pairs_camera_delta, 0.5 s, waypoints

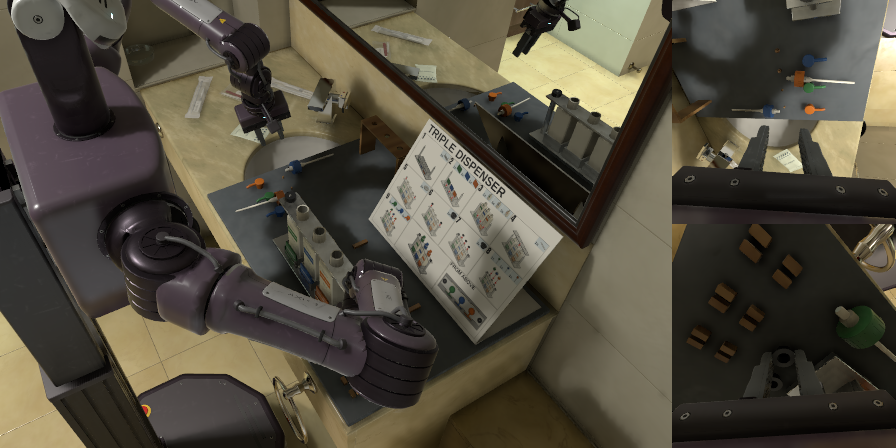R 56 243 1203, 4 52 85, -97 -20 17, 25. L -152 -205 1345, 10 44 89, -93 36 -7, 34. Base. Camera 1080, 1 -68 -73

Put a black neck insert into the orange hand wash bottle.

R: position x=+10 y=-98 z=-135 rotation rx=-0.2 ry=-1.8 rz=-2.3 grip=-25 | L: position x=+0 y=+0 z=+0 | base forward=+0 left=+0 turn_left=+0.0
